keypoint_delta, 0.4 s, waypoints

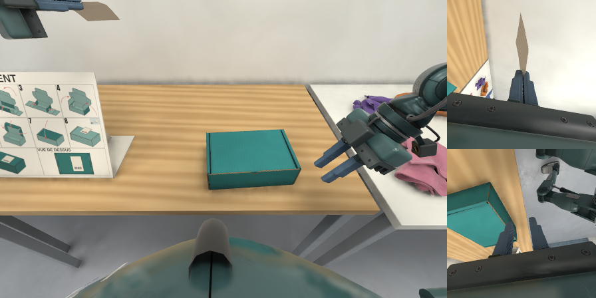R 212 310 234, -46 89 -2, 4 0 -100, 28. L -288 64 448, 51 19 84, -4 -97 25, 0. Base. Head -3 47. Camera 477, 0 73 69, 100 0 0

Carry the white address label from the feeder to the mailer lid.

R500500500 L500500500499505499499496501 B492452508 E499500
